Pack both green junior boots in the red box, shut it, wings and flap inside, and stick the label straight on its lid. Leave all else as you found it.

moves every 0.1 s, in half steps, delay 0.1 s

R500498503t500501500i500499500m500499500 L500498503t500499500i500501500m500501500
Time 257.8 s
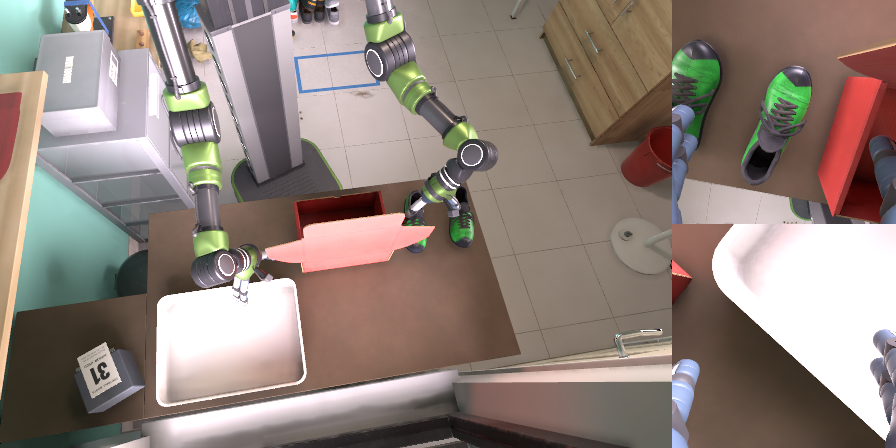C568 R458768318510599490448497415126t500425646i512574647m488574647e426694392 L576746360504599487404500471126t500575645i512426647m488426647e543688444

R493488507496504493500t500509500i500491500m500491500 L506486508493500502500t500491500i500509500m500509500
R482472516492508482500t500512500i500488500m500488500 L515466519482502502500t500488500i500512500m500512500
R468456528488514472500t500511499i500489499m500489499 L525446532469504501500t500489500i500511500m500511500
R463444537482516467500t500510499i500490499m500490499 L531430546460506498500t500489500i500511500m500511500
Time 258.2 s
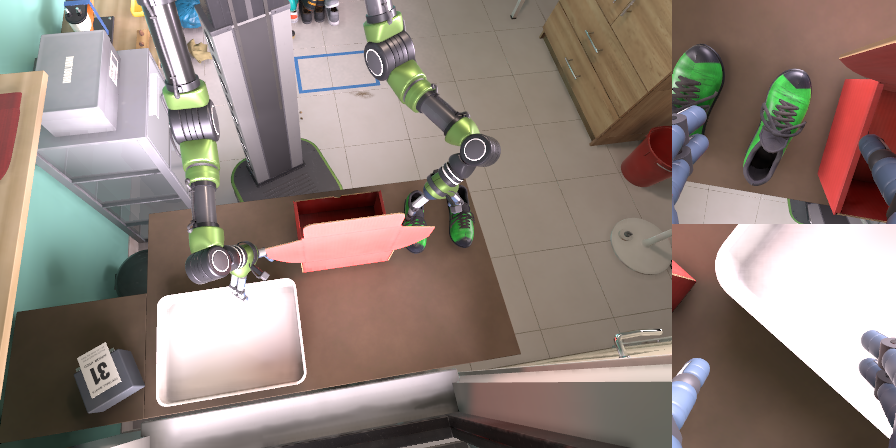C568 R456766319515598487445498416111t500435646i512563647m488563647e425696395 L578743361503598482404498472112t500565646i512436647m488436647e543689446

R462440544479518464500t500511500i500489500m500489500 L530424553455506499500t500489500i500511500m500511500
R465438546476518464500t500512500i500488500m500488500 L529424557453506497500t500489500i500511500m500511500
R468436546475518463500t500512500i500488500m500488500 L525428559453506494500t500489500i500511500m500511500
R470434549473518464500t500504500i500497500m500497500 L519430559453506492500t500489500i500511500m500511500
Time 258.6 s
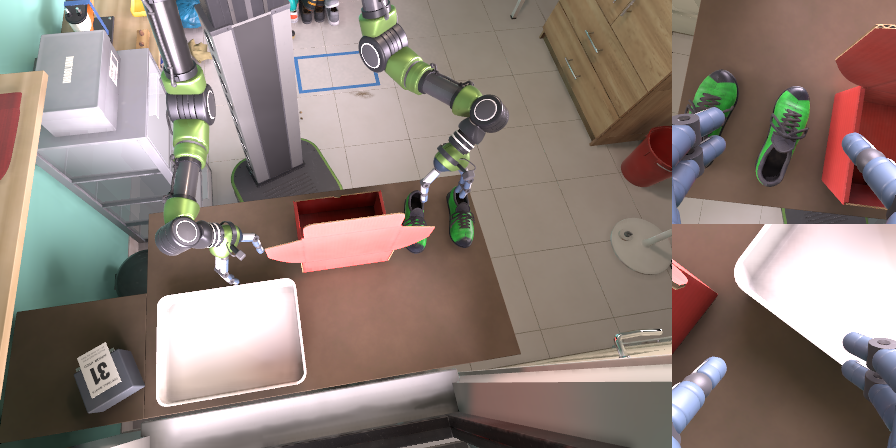C568 R450755326533590473437500423084t500449645i512550647m488550647e419701412 L583730369503590457403492477086t500552646i512449647m488449647e540695458

R473428552472516466500t500514500i500490500m500490500 L511432562453506489500t500489500i500511500m500511500
R475424556469516468500t500503500i500497500m500497500 L505430565454506487500t500489500i500511500m500511500
R476418557468516470500t500513499i500489500m500489500 L497430568454506485500t500489500i500512500m500512500
R479414560468516470500t500497500i500501500m500501500 L491428571456506483500t500497499i500503499m500503499
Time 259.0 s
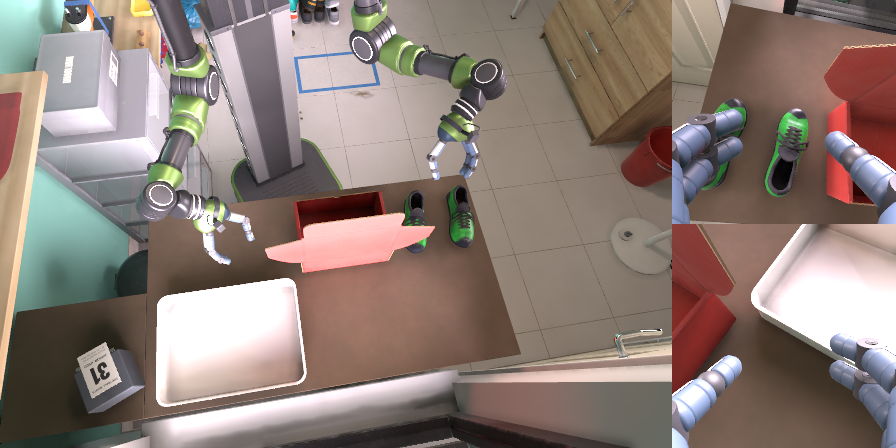C568 R447745333545579457430501428067t500459646i512542647m488542647e418703430 L585720378506577436402492481062t500540646i512461647m488461647e534700470

R485418554471514473500i500502500m500502500 L487434564461504483500t500487497i500510498m500510498
R490434543475512480500 L486444553468504484500t500496499i500503499m500503499
R495456528484508488500 L488462533478502488500t500488498i500510499m500510499
R498478514 L492480517t500501501i500499501m500499501
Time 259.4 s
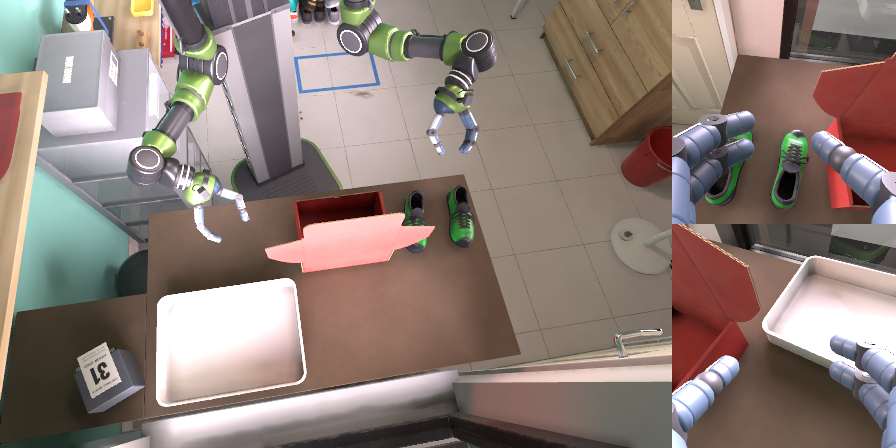C568 R444730343551561440424500435069t500456646i512542647m488542647e422702447 L583707389511558419401499486042t500529644i512470646m488470646e526702479

Lt500503501i500499501m500499501
R497498500499500499500 L499496501
hold
R499498501
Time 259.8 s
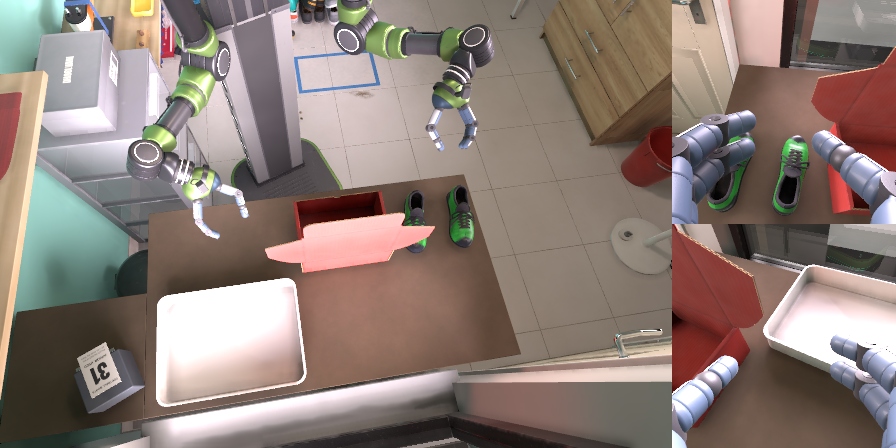C568 R444728343552559438423500436070t500456646i512543647m488543647e423701450 L583706390512555417401500486043t500530645i512471646m488471646e524703481

hold
hold
R499498504 L497498503
L497498503
hold
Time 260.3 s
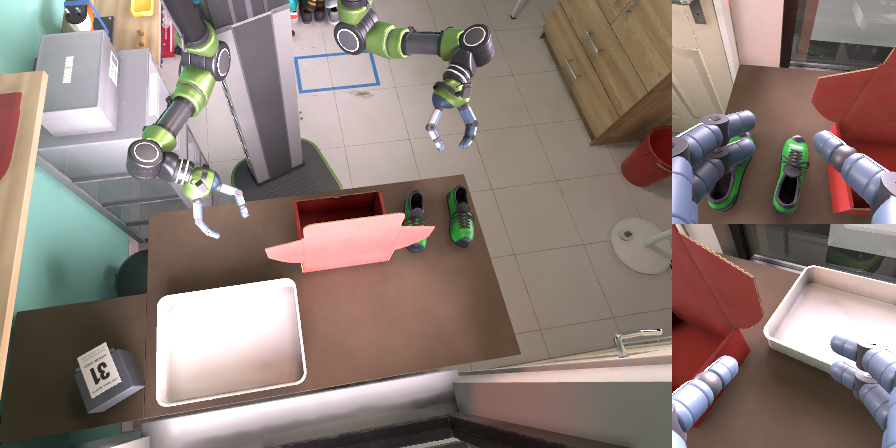C568 R444728344552559438423500436070t500456646i512543647m488543647e424701450 L583705390512555417401500486043t500531645i512471647m488471646e524703481

hold
hold
B500503498
B500508495
R500498503 B500514492
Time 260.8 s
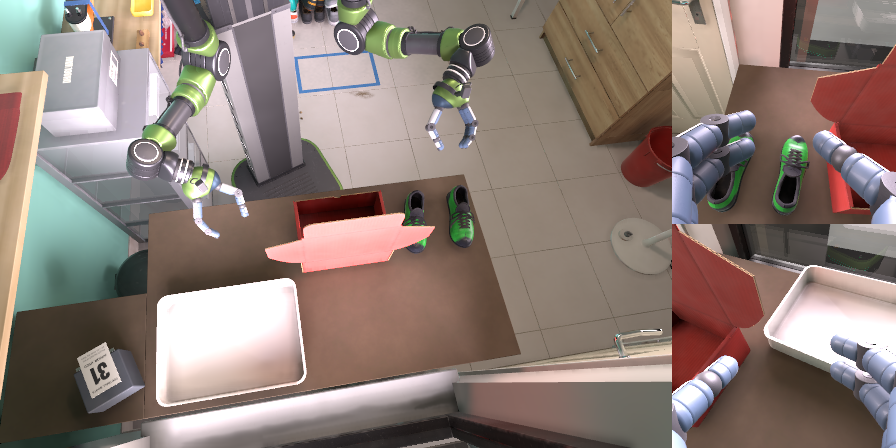C568 R444728344552559438423500436070t500456646i512543647m488543647e424701450 L583705390512555417401500486043t500531645i512471646m488471646e524703481

L503500506 B500520489
B500526486
B501531482
B501536479
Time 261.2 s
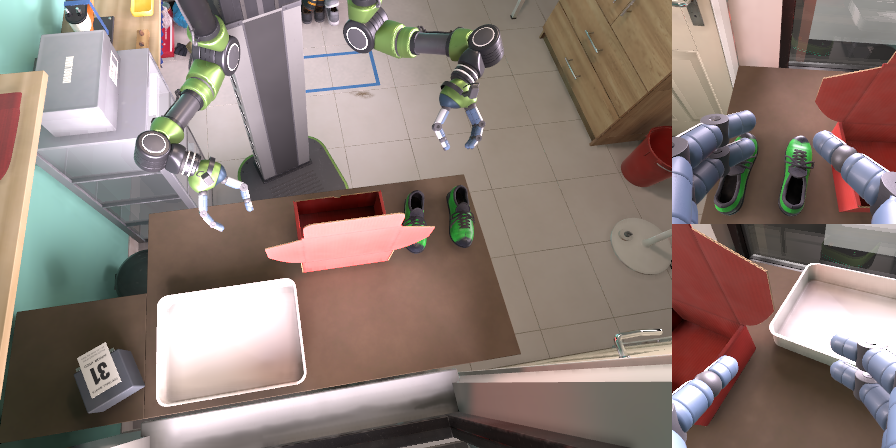C568 R447728349549559436421500439070t500456646i512543647m488543647e430701455 L588705390509555417401500490043t500531645i512471647m488471646e531703483

B501540477
B501545475
B502549472
B502553469
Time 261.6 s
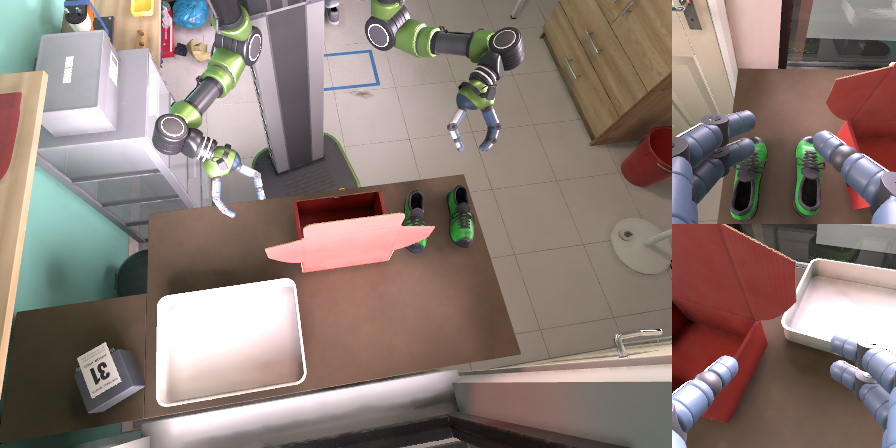C568 R454728358545559433417500445070t500456646i512543647m488543647e444701465 L597705389503555416400500497043t500531645i512471646m488471646e546703486

B502557467
L503500503 B502560466
B502563464
B502565463
